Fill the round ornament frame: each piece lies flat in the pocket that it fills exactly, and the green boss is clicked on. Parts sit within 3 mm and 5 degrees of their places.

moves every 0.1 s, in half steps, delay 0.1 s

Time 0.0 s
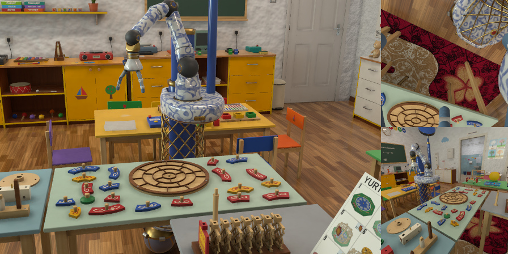C518 R430618777500600500599500516142t500418647i571541647m429541647e472523839

hold
B502500500
B508498501
B515496502
B523495503
B530494504
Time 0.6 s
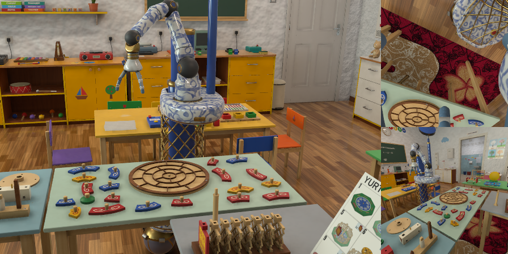C518 R429618769500600500599500516142t500418647i571541647m429541647e471523833

B536493505
B541491506
B545490507
B548490507
B550489507
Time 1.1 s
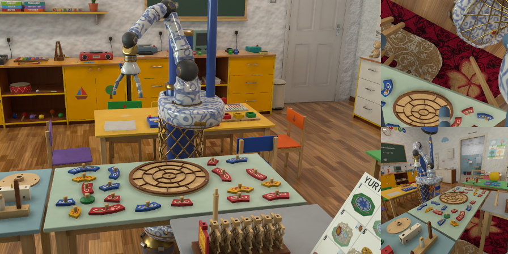C518 R429618746500600500598500518142t500418647i571541647m429541647e470523810

B550489507
B549489507
B548490507
B545491506
B540492506
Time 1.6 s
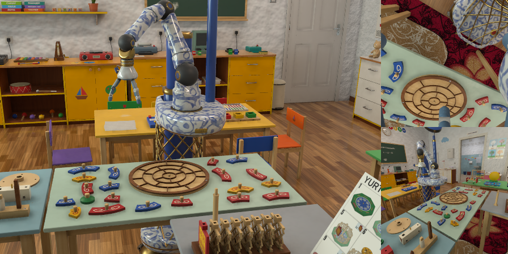C518 R430618715500600500598500521142t500418647i571541647m429541647e469523782

B535492505
B529493504
B523495503
B518497502
B513499503
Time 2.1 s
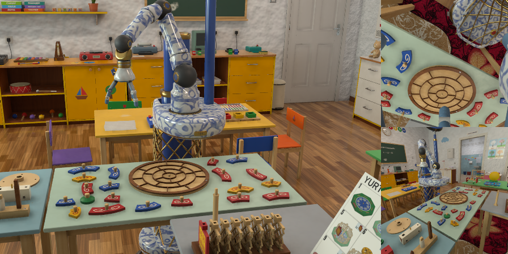C518 R430617705500600499598500522142t500418647i571541647m429541647e468522766

hold
hold
hold
hold
hold
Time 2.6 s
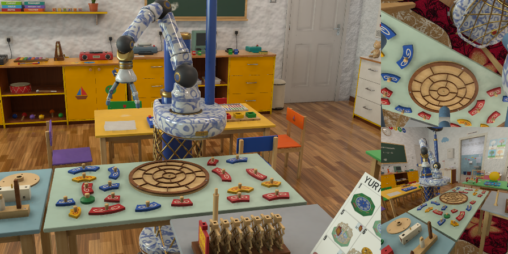C518 R431617702499600500597501523142t500418647i571541647m429541647e468521761

R495508487500510500500t500501500i499500500m501500500 B500500500
R491512480500522500500t500507500i494497500m506497500
R484518468502540499500t500512500i490494500m510494500
R476522458502558499500t500511500i491494500m509494500
R469528449500574500500t500509499i491495499m509495499
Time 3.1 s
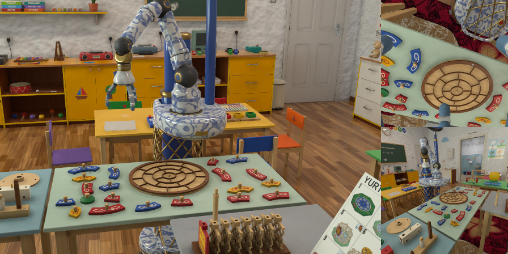C518 R428619697500600501600500493125t500429647i561535647m439535647e467519751

R466534443500584500500t500506500i491495500m509495500
R465538442500588500500t500505500i490495500m510495500
R465540442498590501500t500505500i490494500m510494500
R467542441499592503500t500507500i490494500m510494500
R467544441499590503500t500508500i490494500m510494500
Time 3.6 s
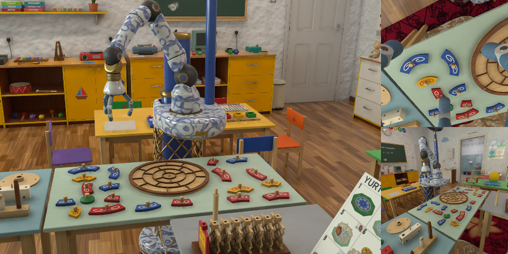C518 R419629682500600501563500423097t500439647i547527647m453527647e453525737

R468546442499588503500t500508500i490494500m510494500e460526486
R466548443499590503500t500508500i490494500m510494500e453534494
R466550443498590501500t500508500i490494500m510494500e450540501
R468550442498590501500t500508500i489494500m511494500e447548504
R468550442499588503500t500511500i489494500m511494500e454548503
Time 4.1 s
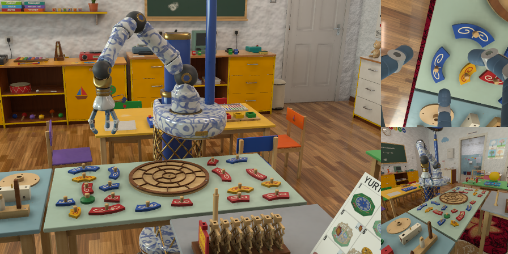C518 R410643666500600501477501403062t500453647i530518647m470518647e437539727

R468550442499588503500t500512500i489494500m511494500e455550502
R468550442498590501500t500512500i495497500m505497500e462548501
R466548443497590502500t500512500i495497500m505497500e467546498
R466546443497590504500t500513500e471546498
R466544443499590503500t500508497i488493495m512493495e473548497
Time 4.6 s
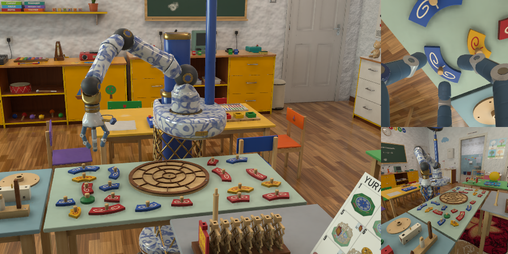C518 R402655653500600501417501445037t500471647i522513647m478513647e426557716

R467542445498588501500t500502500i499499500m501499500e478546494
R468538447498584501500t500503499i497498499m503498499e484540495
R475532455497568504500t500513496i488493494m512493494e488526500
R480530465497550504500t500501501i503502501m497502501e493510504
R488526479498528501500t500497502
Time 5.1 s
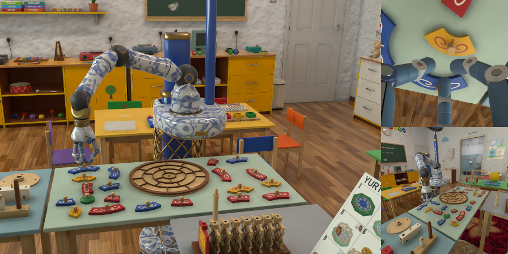C518 R395665641500600501401500512019t500480645i514508644m486508644e423571706

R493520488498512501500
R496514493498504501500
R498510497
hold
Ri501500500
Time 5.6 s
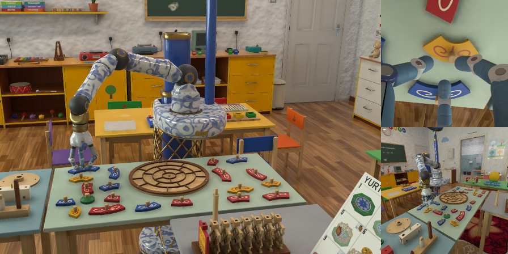C518 R394668641500600500401500515031t500476647i520512647m480512647e423573705

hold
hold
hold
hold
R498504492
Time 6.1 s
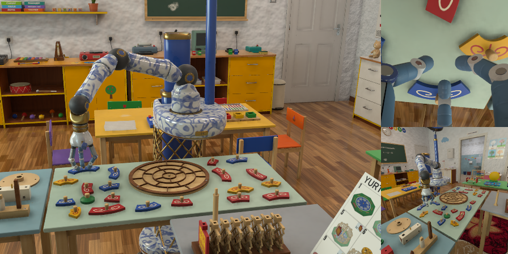C518 R394668641500600500401500515032t500476647i521512647m480512647e423573705

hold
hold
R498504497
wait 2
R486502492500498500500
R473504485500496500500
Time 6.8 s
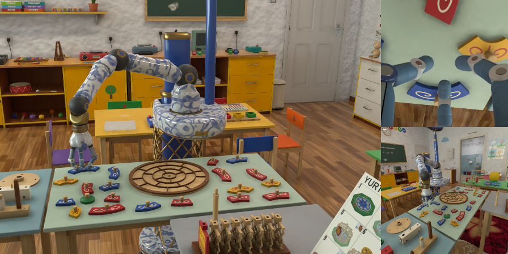C518 R393668640500600500401500514032t500476647i521512647m480512647e423575704

R450506473500490500500
R427508461500486500500
R433510462500488500500
R449508471501490502500
R470504483
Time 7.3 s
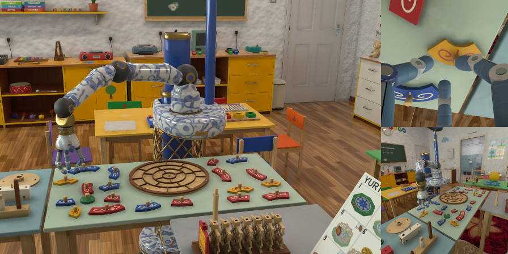C518 R379669633501600500400501505032t500476647i521512647m480512647e426590693

hold
hold
hold
R496512493t500505500i496498500m504498500
R497522495
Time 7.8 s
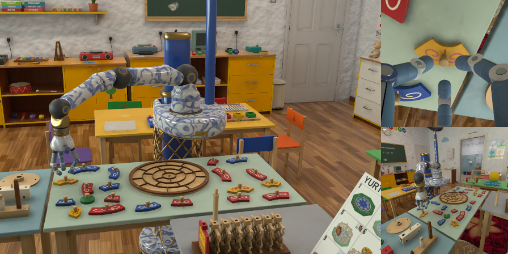C518 R378670633500600500400500504030t500477647i520511647m480512647e427592692

R495528496t500505500i496498500m504497500
R495530496t500505500i495498500m504497500
R496528493t500505500i496498500m504497500
R496520493t500505500i496497500m505497500
R496514493t500505500i496497500m505498500
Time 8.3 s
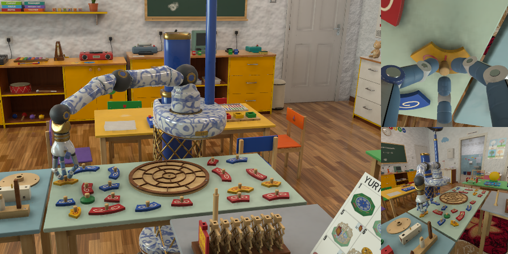C518 R378676633500600501400500504015t500485647i514508647m487507647e427595691

R494510494t500505500i495497500m505497500
Rt500501500i495497500m501500500
Rt500504498i495498497m505497497
Rt500509495i490494493m512493493
Rt500512493i486492490m516491490
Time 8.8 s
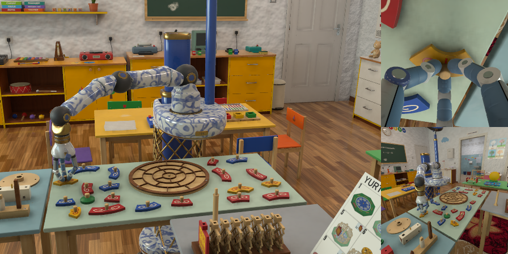C518 R378677633500600500400500504010t500487647i511507647m488506647e427596691

R496502493t500509495i489494493m512493493
R496490493
R497478495
R510464497500496500500i489494494
R527456499499490498500
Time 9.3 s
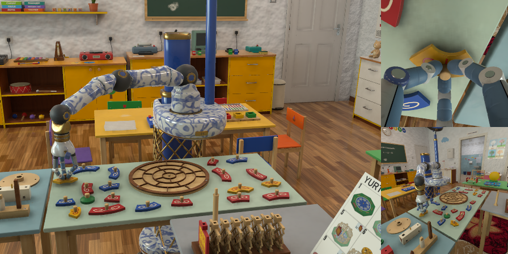C518 R379673633500600500400500504009t500488646i511506646m489506647e426591693

R554460506499482498500
R583470513500474500500t500510495i488493493m513492492
R606484516502468499500t500511495i486492492m515491491
R621496519501462497500t500513494i485491491m517490490
R625502519501460497500
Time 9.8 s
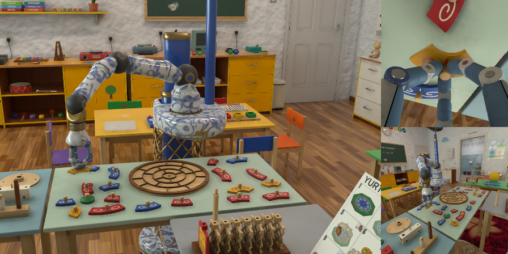C518 R402664637499600500403499478008t500489646i511506646m489506647e424571704

R626504521501460497500
R627504518501460497500t500512493m516490489e515434540
R627504518503460496500
R628504520503460496500
R627504518502460499500
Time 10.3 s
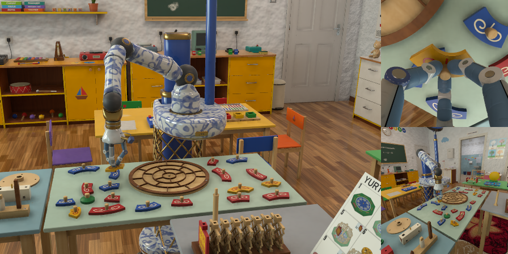C518 R436665643499600500417499444008t500489646i511506646m490506646e429559706

R624502517503460501500
R622504516503462505500
R606506514507468512500
R586510511509474516500
R556520505508484518500
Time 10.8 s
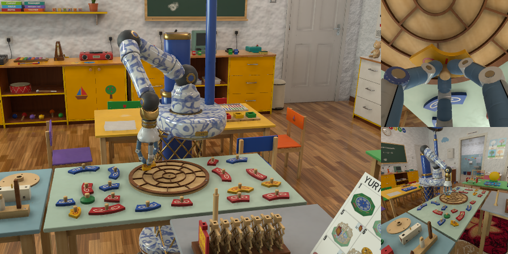C518 R465665648490599503439496421008t500489646i511506646m490506646e441552694

R531528501506492519500
R513528495506496515500
R504522495504498511500
R500514496
hold
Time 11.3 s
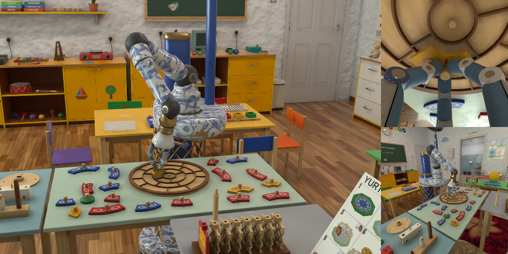C518 R469671649477597506443492418008t500489646i511506646m490506646e447555684

hold
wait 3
R502504495
hold
R502502495
hold
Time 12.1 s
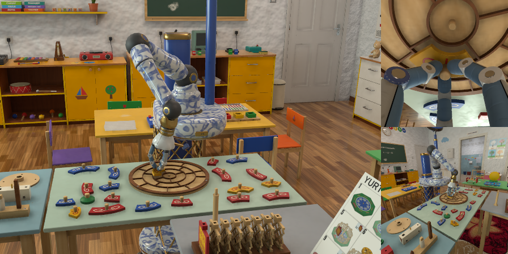C518 R469671649477597506443492418008t500489646i511506646m490506646e447555684

hold
R501506497
R503508496497498499500
R503512496
R500514496
R502512495
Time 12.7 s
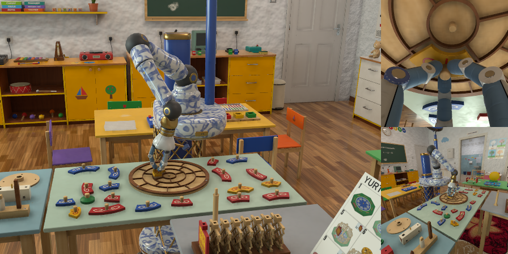C518 R470672649477597505444491418008t500489646i511506646m490506646e447556684

R503506494499500498500e482486529
R503506494498500492500e460492543
R500508496495500482500e450492558
R494510497492500473500
R490514499490498466500
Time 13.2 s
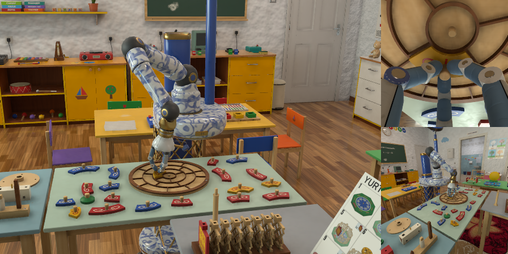C518 R470674649486599502443494418008t500488646i511506646m489506646e438560690

R492510498493498476500
R497506495497500490500
hold
hold
R500504496t500510496i489494494m512493493
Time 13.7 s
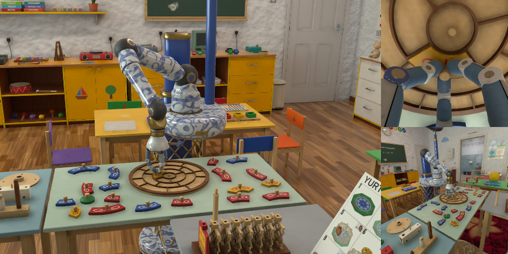C518 R469675649500600498443499418010t500487647i512506646m488506647e433562695

Rt500503499i496498498m504497498
Rt500499500i501500500m499500500
R500504496i501501500m499501500
Rt500498500i501501500m499501500
Rt500498500i502501500m499501500
Rt500497500i503502500m497502500
R500502496i502501500
Rm498501500
R500500496t500498500i501501500
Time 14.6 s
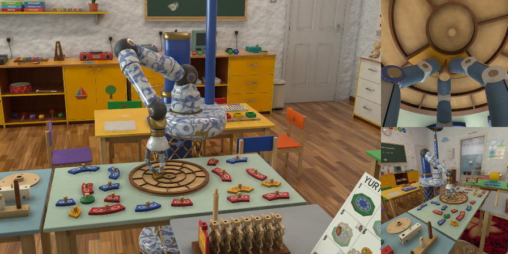C518 R469675649500600498443498418018t500483647i514508646m485508647e433562695

R500486496t500493500i506503500m495503500
R500472496i506504500
R506466494502504499500m496503500
R516466491502508499500t500498500m498502500
R538480481503516501500
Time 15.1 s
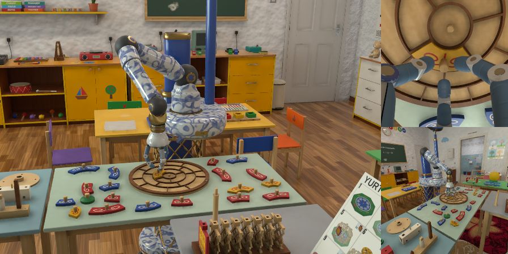C518 R470668649500600499442499419031t500477647i520512646m480511647e435557697

R560496473503526501500
R583502465502536499500
R600502458500544500500
R608502455500548500500
R611504453499550498500
